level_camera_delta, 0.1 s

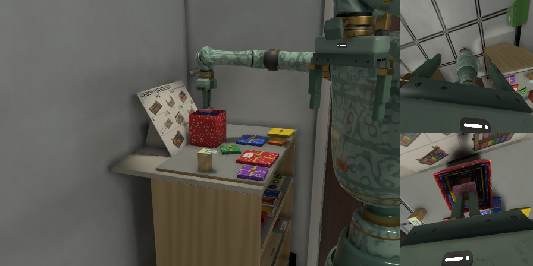R 23 314 1527, -1 100 0, 42 0 91, 12. L 251 134 604, -1 100 0, -60 0 80, 110. Base. Camera 502, -1 28 96, 100 3 0

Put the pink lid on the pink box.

R502523498500500500488 L500500500 B500500500
